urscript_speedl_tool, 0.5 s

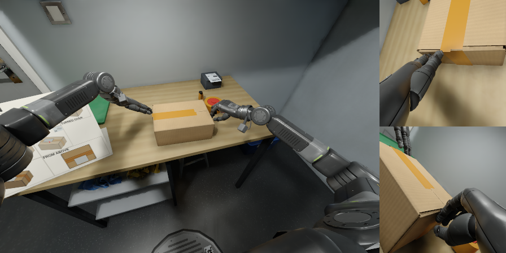R 124 463 506, -39 86 33, -65 -51 56, 5, tips 15 36 124, 20 55 125, 4 57 126, -12 57 122, -27 60 109. L -252 462 470, -14 97 -19, -60 -24 -76, 29, tips 55 -104 75, 26 -141 99, 4 -155 101, -18 -145 97, -40 -123 85. Base. Head -17 43. Camera 550, 1 72 69, 100 -1 0

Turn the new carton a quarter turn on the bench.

speedl(in_tool([-0.009, -0.001, -0.063, -0.04, 0.03, -0.07]), a=5) # right
rq_move(239) # right
set_thumb([0.000, 0.000, 0.000]) # right
set_index([0.000, 0.000, 0.000]) # right
set_middle([0.000, 0.000, 0.000]) # right
set_ring([0.000, 0.000, 0.000]) # right
set_little([0.000, 0.000, 0.000]) # right
speedl(in_tool([-0.005, 0.057, -0.042, 0.01, -0.01, 0.05]), a=5) # left
rq_move(177) # left
set_thumb([0.000, 0.000, 0.000]) # left
set_index([0.001, -0.001, -0.002]) # left
set_middle([0.000, 0.000, 0.000]) # left
set_ring([0.000, 0.000, 0.000]) # left
set_little([0.000, 0.000, 0.000]) # left
set_base([0.000, 0.000, 0.000])
set_head([0.00, 0.00])
